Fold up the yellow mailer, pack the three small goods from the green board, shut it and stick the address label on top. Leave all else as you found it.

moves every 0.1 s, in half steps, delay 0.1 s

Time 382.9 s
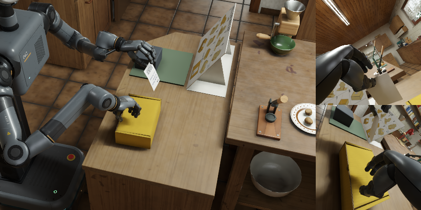C546 R477817540509599505575489565037t517520624i526573625m506573625r485573621e386796473 L500788591569563464438577517025t516475624i525434624m506434625r486434621e403820674

Ri500499500m500499500
Rt500503499i500496499m500497499
Rt500509498i500494499m500496499
Rt500502500i500499500m500499500
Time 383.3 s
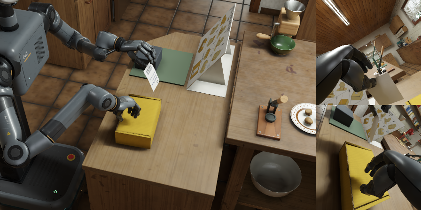C546 R477817540509599506575489565031t517523624i526570624m506570624r485571621e386797473 L500788591569563464438577517025t517476624i525434624m506434625r486434621e403820674

R501500498499498502500t500504499i500498500m500499500 L500500496
R504498486496488505500t500497501i500502501m500502501 L495500476500498500500
R506494476492480508500 L491500455497496501500t499499500
R507494468491476511500i500502500m500501500 L490502441497494501500
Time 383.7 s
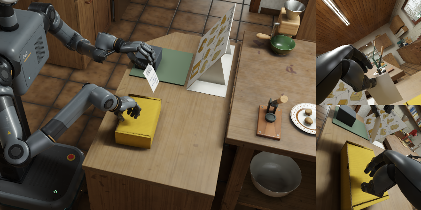C546 R478816538507600504572493569027t517526623i526569625m506570625r485571621e387795472 L499788588569563465438577516026t517476624i525434624m506434625r486434621e404821672

R507494468491474511500 L489502439500494500500
R508494471491474511500 L490502443500496500500
R507496473489474510500 L488502447497496501500e516510452
R507500475489474510500 L489502445497494501500t500500501e516508452
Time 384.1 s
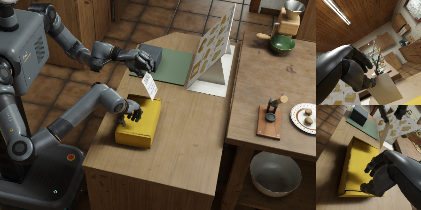C546 R479815531499600497557503582030t517524624i526570625m506570624r485571621e392789472 L497788575570563467437577513025t516475624i525434624m506434625r486434621e408825660

R507506475491474511500 L489502445
R506524481493476510500 L490502443500496500500
R504540491492482508500 L491502446499494502500
R501538498496490505500 L491502446497494501500
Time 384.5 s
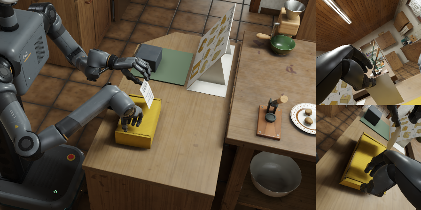C546 R480819526492599490540512591030t517524624i526570625m506570624r485571621e398786474 L495788563572563470436577509025t516475625i525434624m506434625r486434621e411826649

R500524500 L488506447498496499500t501500499e510498456
R497516501 L490512458500496500500e518492479
R498514499 L494518473t501501499e522490499
R498516499m500501501 L499514487t500501500e515494504
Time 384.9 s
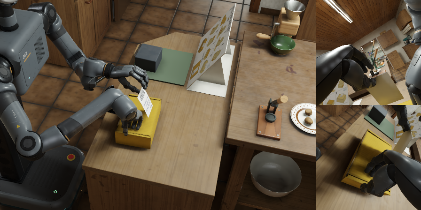C546 R480823526492599489538513592029t517524624i526570624m506569624r485571621e399787475 L493790553573563472436577506025t517475624i525434624m506434625r486434621e414826640

L502506496500500500500e506498502
Ri500502501 Le502498501
Rm500503502
Rm500504502
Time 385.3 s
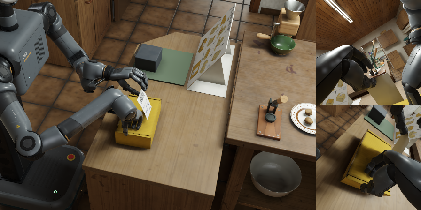C546 R481823526492599489538513592028t517524624i525568624m506568624r485571621e399788475 L493791553573563472436577506026t517476624i525434624m506434625r486434621e415825641

Ri500503501
hold
Rm500505502 L503504499
Ri500504501 L503514497t499499500
Rm500505502 L506526496500498500500
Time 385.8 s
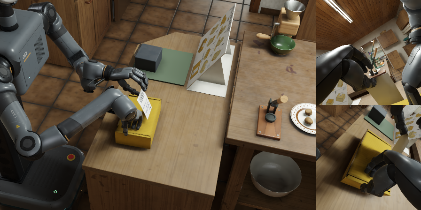C546 R481823526493599490538513592028t517524624i526569624m506568624r485571621e399788475 L493792553573563472436577506026t517476624i525434624m506434625r486434621e415825641

Rm500506502 L503530497
L498526499
L488528502500500504500
L479532504501500509500
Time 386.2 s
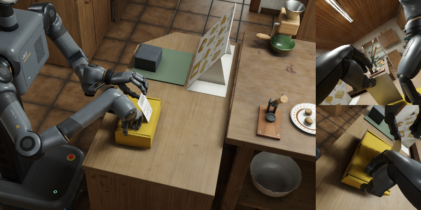C546 R480823526493599490538513592029t517524624i526569624m506569624r485571621e399788475 L492797552573563473436577506025t516475624i525434624m506434625r486434621e413826642

Ri500504502m500506503 L476534505503500514500
L478536506506500522500e485506500
Rm500507502 L483538504506500527500e491504492
L488536502506500531500t501501500e496504483
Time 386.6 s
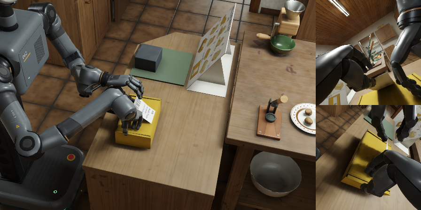C546 R480823526493599490538513592029t517524624i526569625m506569625r485571621e399787475 L488803553568569473430571506025t516475624i525434624m506434625r486434621e409828643

Ri500505500 L496532500507500534500e514496482
Rm500506502 L501528498508500536500e532488486
L503526499508500536500e540482487
L503524499508500536500e542480488
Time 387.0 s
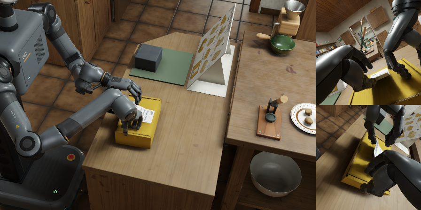C546 R480823526493599490538512592030t517524624i526570625m506571624r485571621e399788475 L484812554547586478414550510025t517476624i525434624m506434625r486434621e411827640

L505520498508500536500e545476487
L505518498508502536500e545474487
L505518498508502536500t500499500e543474486
L507518499508500536500t500498500e542474483
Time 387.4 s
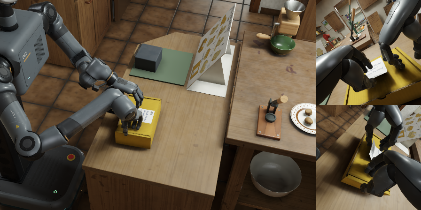C546 R480823526493599489538513592030t517524624i526570625m506570624r485571621e399787475 L484817554522596483404524512026t517476624i525434624m506434625r486434621e421822638

Ri501505500 L508514497509500534500t500497500e534476477
L508514497507500534500e531476478
Rm500505503 L508516497507500534500e534472486
L509514499508500532500e534470491
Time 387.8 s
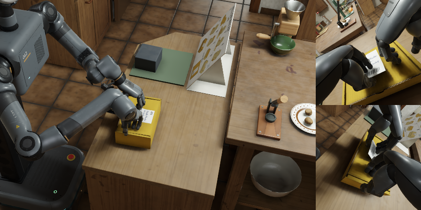C546 R480823526493599489538513592030t517524624i526571624m506570624r485571621e399788475 L484821554496599489401497513023t517473624i525434624m506434625r486434621e428817634

L507508499505500519500e522480494
L503506499501500507500
R499516497
Ri500502501
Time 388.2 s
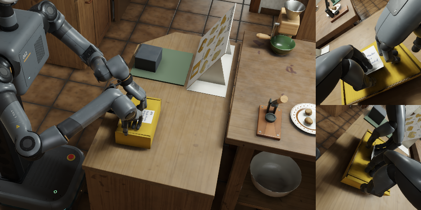C546 R481823526493599489538513592030t517524624i526572624m506569624r485571621e399788475 L485822554481598493402482512023t517473624i525434624m506433625r486434621e433813632

Rm500507503 Lt499506499m500502499
Ri500501501 Lt498509500
Lt497512501
Lt498510501m500502500
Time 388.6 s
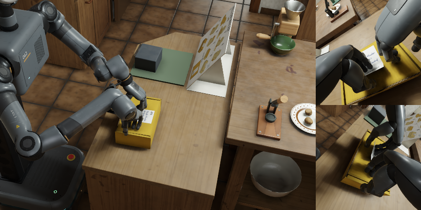C546 R481823526493599490538512592030t517524624i526572625m506570625r485571621e399788475 L485822554481598493402482512030t516479624i525434624m506432625r486434621e433813632

Lt498509500
Ri500500501 Lt499508500
Ri500499500m500507502 Lt499507500
Lt499505500
